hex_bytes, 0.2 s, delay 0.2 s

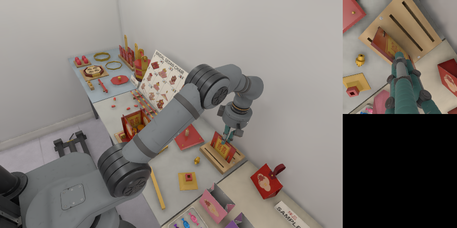R 280 629 485, 1 100 0, 82 0 57, 10. Base. Camera 1505, 4 70 72, 100 -5 0

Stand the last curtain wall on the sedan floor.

83B7B76FC806800853F19800800800
